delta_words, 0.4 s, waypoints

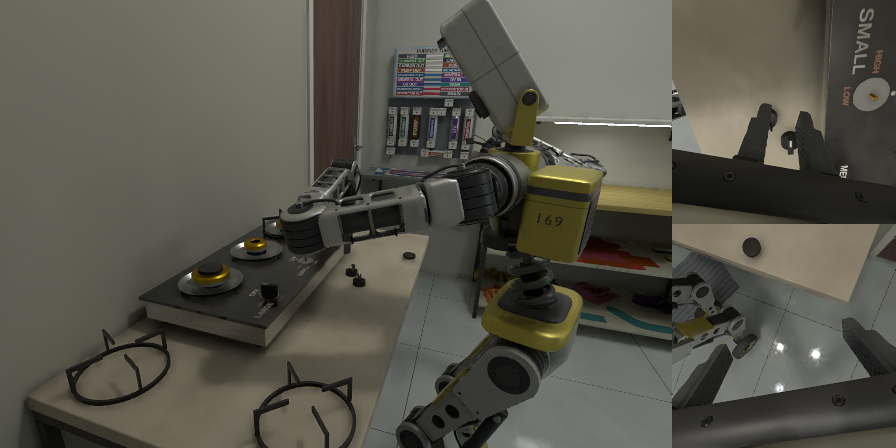R 475 283 1282, -45 88 -11, -23 0 97, 110. L 21 379 928, -1 100 0, -80 -1 59, 26. Base. Camera 517, 1 32 95, 100 -2 0

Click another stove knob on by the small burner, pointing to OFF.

R up 1 tipaway 0 open 1 L right 49 down 53 away 48 ccw 25 B500500500
